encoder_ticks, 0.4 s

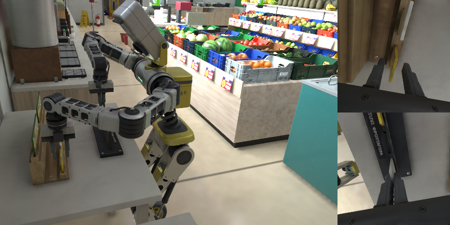R joints 116 28 -100 127 -70 79 4, 289 -61 139, 0 0 -100, 100 1 0, 4. L joints 89 50 -85 92 -91 94 -48, 485 262 90, 0 0 -100, -100 -1 0, 34. Torso joints 388. Base. Camera 434 1221 677, -33 -85 -41, -94 34 5
3367,2369,911,3494,1254,2944,2096,4,3057,2616,1083,3090,1015,3120,1502,34,388,0,0,2048

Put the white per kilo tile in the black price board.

3318,2357,863,3513,1170,2902,2125,0,3057,2616,1083,3089,1015,3120,1502,34,388,0,0,2048
